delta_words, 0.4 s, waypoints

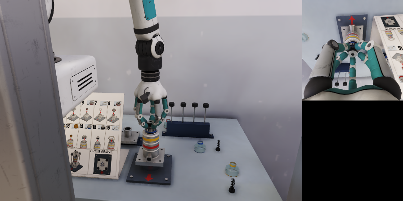R -4 331 709, 0 100 0, -44 0 90, 31, tips 0 -23 146, 22 -8 147, 14 19 146, -14 19 147, -22 -7 146. Base. Camera 520, 0 34 94, 100 1 0

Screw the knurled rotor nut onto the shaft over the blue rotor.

R up 1 near 1 ccw 48 open 1t500502499i499500500m499499499r501499499l500500500 B500500500
